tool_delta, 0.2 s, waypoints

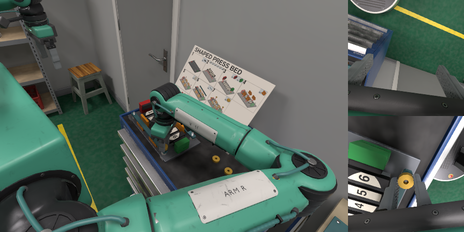R -10 534 470, 0 100 -1, -38 -1 -93, 25. L -428 318 665, 0 100 0, -73 0 69, 110. Base. Camera 593, 3 64 76, 100 -5 0

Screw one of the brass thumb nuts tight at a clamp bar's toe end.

R500499501500500450515 L500500500500500500500 B500500500
